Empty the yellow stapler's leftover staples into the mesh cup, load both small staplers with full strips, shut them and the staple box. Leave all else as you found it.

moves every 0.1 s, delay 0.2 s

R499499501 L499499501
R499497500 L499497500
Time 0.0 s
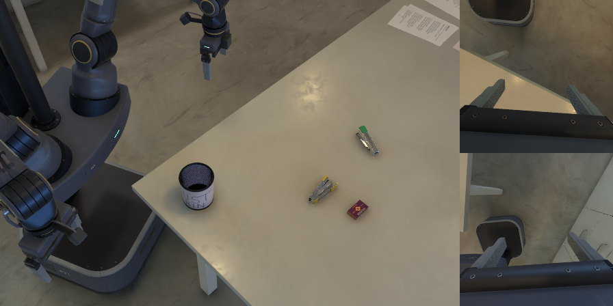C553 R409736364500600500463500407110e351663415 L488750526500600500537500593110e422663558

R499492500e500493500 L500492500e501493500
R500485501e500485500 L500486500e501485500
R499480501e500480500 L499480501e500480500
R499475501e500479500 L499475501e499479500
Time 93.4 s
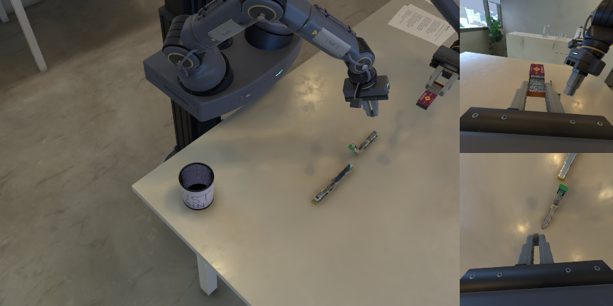C553 R599754480538593500413535533008e515648469 L636729479437518424423499564029e619679567

R511547509502525501500
R506540505501517501500
R502527502501510501500
R500514501
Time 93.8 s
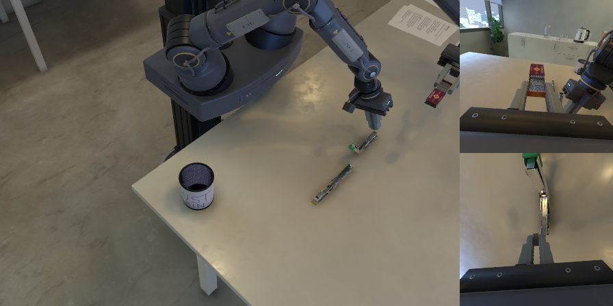C553 R606775484532594489432531566008e535658489 L639728479437518424423499563029e620681566

hold
hold
hold
hold
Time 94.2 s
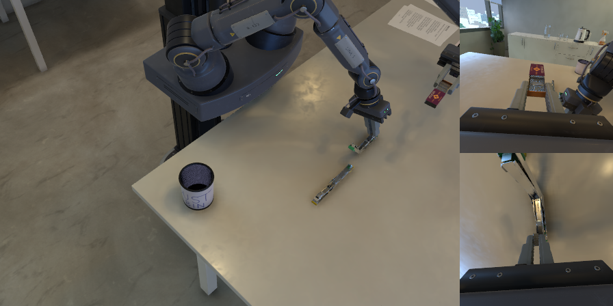C553 R606781485531594487436530570008e540664493 L639728479437518424423499563029e620681566

R498500500
R498502501
R497504501
R498504501
R499504501
R499504501
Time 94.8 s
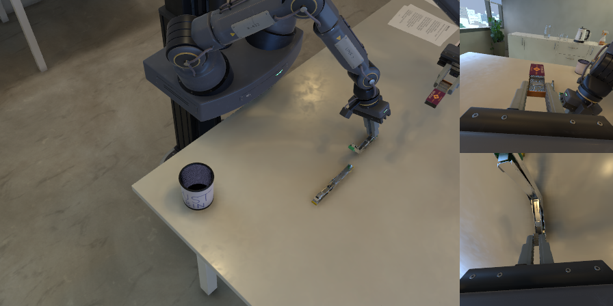C553 R606782485531594487435530570008e540664493 L639728479437518424423499563029e620681566

R499504500
R500504500
R499498500
hold
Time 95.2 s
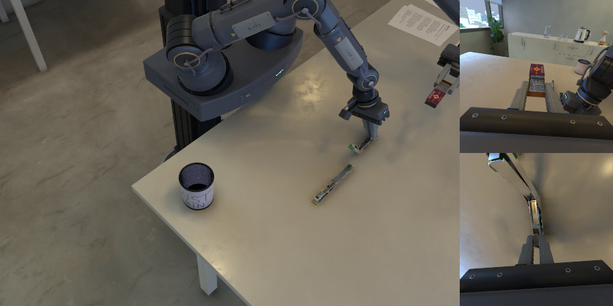C553 R606784485531594487435530570008e541665494 L639728479437518424423499563029e620681566

hold
hold
hold
hold
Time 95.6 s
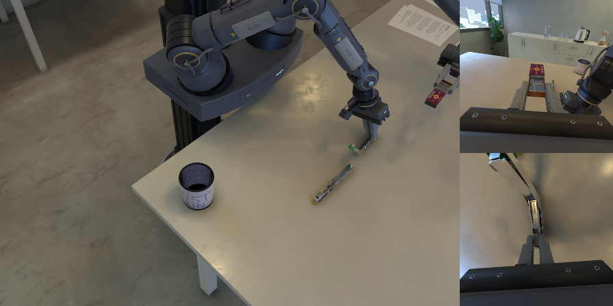C553 R606784485531594487435530570008e541665494 L639728479437518424423499563029e620681566

R499500500
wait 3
R499499500
R498499500
R498499501501500501500
R498500501504499505500
R499500500508498508500
R499500500510498509500
R499500500510498509500
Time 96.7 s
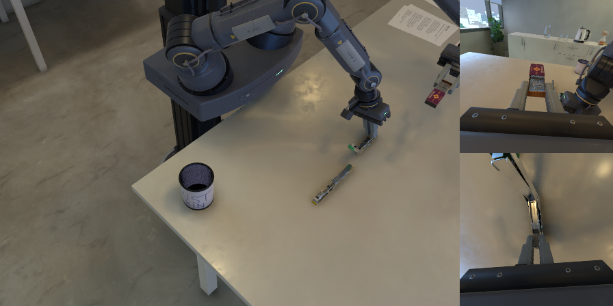C553 R606784486526596491433524570008e541666491 L639728479438518424423499563029e620681566

R499499500510499509500
R498499500509499508500
R499500500505499504500
hold
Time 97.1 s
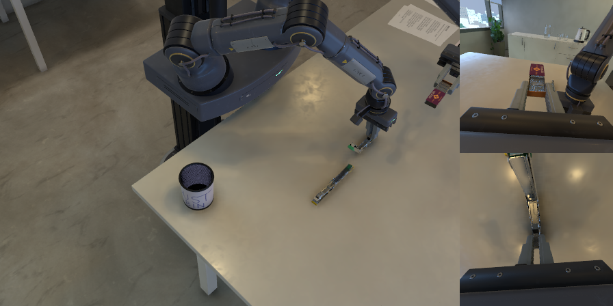C553 R606784486512599507430504571008e540672477 L639728479438518424423499563029e620681566

R499500500500500500500
R499499500
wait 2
R499499500500500500510
R499499500500500500505
hold
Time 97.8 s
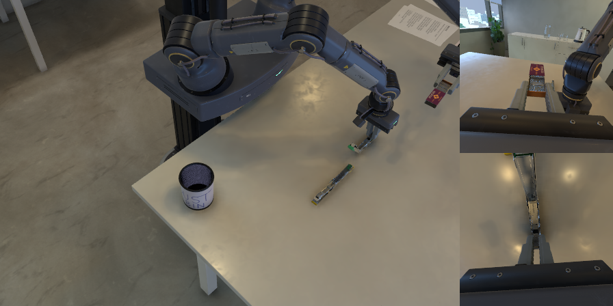C553 R606784486509599509429500571008e541675474 L639728479437518424423499563029e620681566

hold
R499497500
R499492500
R499488500
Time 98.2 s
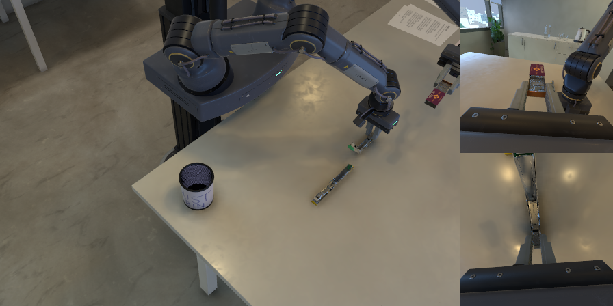C553 R606784486509599509429500571013e541675474 L639728479437518424423499563029e620681566

R498488500
R498490500
hold
hold
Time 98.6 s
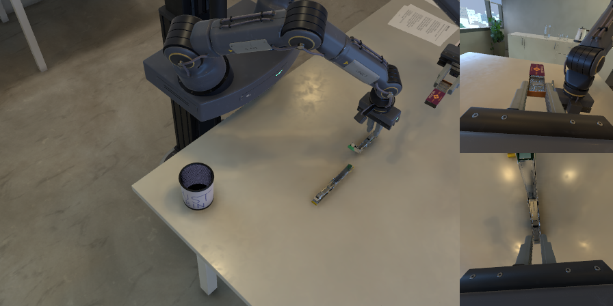C553 R606780485509599509429500571013e539672475 L639728479437518424423499563029e620681566

hold
R495492496499500501486
R490484491
R482474483
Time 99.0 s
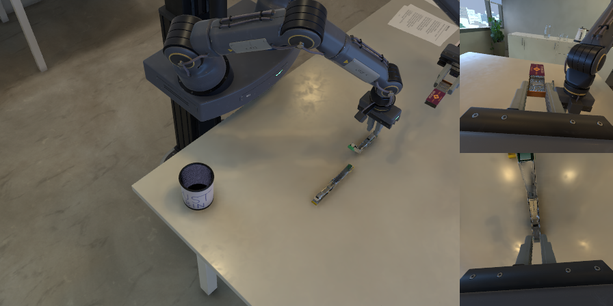C553 R606779485509599509429500571013e539672475 L639728479437518424423499563029e620681566

R474470475501500499500e473476479
R469474470504500496500e464478467
R466484467508500492500
R466496467510500490500
